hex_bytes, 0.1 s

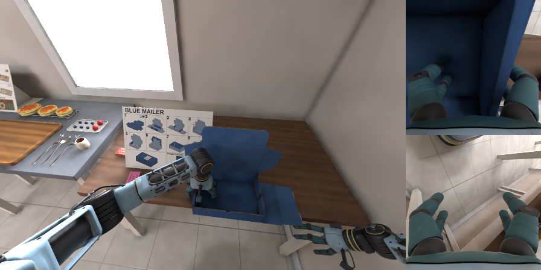R 415 717 171, -53 82 21, -76 -57 30, 100, tips 19 -58 131, 19 58 131, -19 58 131, -19 -58 131. L -6 623 318, -1 100 1, -99 -1 12, 83, tips 19 50 131, 19 -49 131, -19 -50 131, -19 50 131. Base. Head 4 42. Camera 1420, 0 67 74, 100 0 0

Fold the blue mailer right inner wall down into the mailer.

80C8517EA8008008001A18008008008008008008008008008008008008008008008008008003B48008008008007F3803800800800800800800800800800800800
